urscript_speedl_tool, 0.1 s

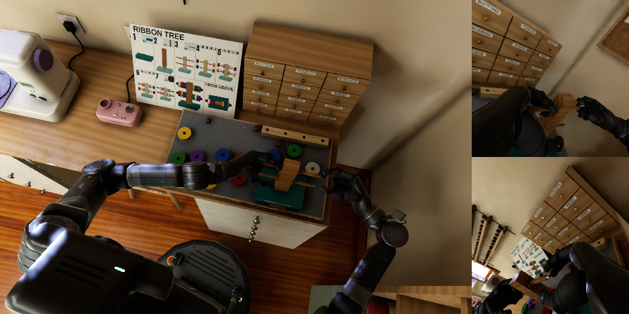R 258 845 278, -97 2 25, 25 7 97, 28, tips 15 25 125, 24 69 126, 7 68 125, -10 40 66, -21 39 59. L 104 843 297, 86 33 -39, -41 1 -91, 39, tips 15 -19 124, 24 -72 125, 6 -76 126, -10 -40 66, -21 -39 59. Base. Camera 1059, 0 92 39, 100 0 0

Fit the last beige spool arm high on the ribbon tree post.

speedl(in_tool([0.000, 0.000, 0.000, 0.00, 0.00, 0.00]), a=5) # right
rq_move(181) # right
set_thumb([0.000, 0.000, 0.000]) # right
set_index([0.000, 0.000, 0.000]) # right
set_middle([0.000, 0.000, 0.000]) # right
set_ring([0.000, 0.000, 0.000]) # right
set_little([0.000, 0.000, 0.000]) # right
speedl(in_tool([0.002, 0.017, 0.000, 0.00, 0.00, 0.00]), a=5) # left
rq_move(140) # left
set_thumb([0.000, 0.000, 0.000]) # left
set_index([0.000, 0.000, 0.000]) # left
set_middle([0.000, 0.010, -0.006]) # left
set_ring([0.000, 0.000, 0.000]) # left
set_little([0.000, 0.000, 0.000]) # left
set_base([0.000, 0.000, 0.00])
